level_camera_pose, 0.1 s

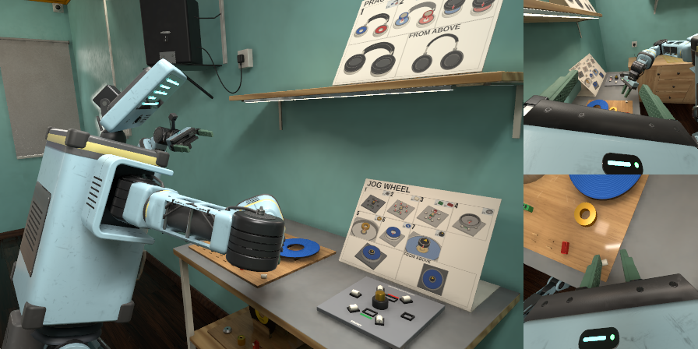R 4 463 1028, 17 85 49, 95 -1 -31, 34. L -236 119 1309, 75 7 -65, -63 36 -69, 110. Base. Camera 538, -1 19 98, 100 5 0
R501616507517585549595499469034 L441530577575507435437536431110 B500500500

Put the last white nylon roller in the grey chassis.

R496619509511585551598500479034
